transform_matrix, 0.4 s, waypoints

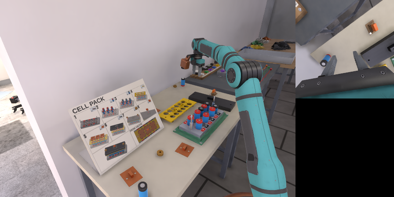R 742 -590 133, -1 0 -100, -93 37 1, 52. Base. Camera 135 597 605, 62 -64 -46, -73 -68 -5
matrix: -0.367 -0.930 -0.013 0.742 -0.930 0.367 -0.003 -0.590 0.007 0.011 -1.000 0.133; gripper: 0.052
base: 0.000 0.000 0.000

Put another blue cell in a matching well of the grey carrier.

matrix: -0.005 -1.000 -0.003 0.860 -1.000 0.005 -0.007 -0.590 0.007 0.003 -1.000 0.104
